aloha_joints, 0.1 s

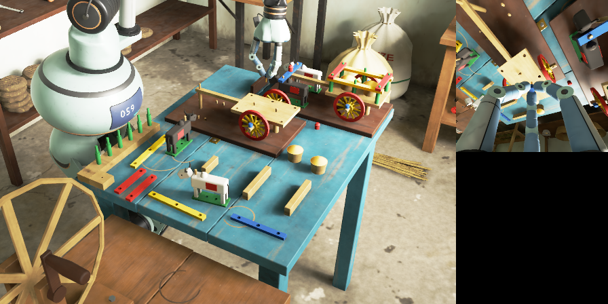R joints -22 21 101 -16 54 7, 437 134 165, 0 -18 -98, 91 41 -7, 7, tips 0 -12 146, 10 6 146, -10 5 146. Torso joints 224. Base. Camera 1020 -1065 849, -41 70 -58, 86 51 -1
[-0.377, 0.363, 1.766, -0.283, 0.937, 0.121, 0.05, 0.000, -0.012, 0.146, 0.010, 0.006, 0.146, -0.010, 0.005, 0.146, 0.224, 0.000, 0.000, 0.000]

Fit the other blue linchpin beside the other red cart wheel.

[-0.439, 0.471, 1.637, -0.288, 0.970, 0.109, 0.00, 0.000, -0.006, 0.144, 0.003, 0.001, 0.142, -0.003, 0.001, 0.142, 0.224, 0.000, 0.000, 0.000]
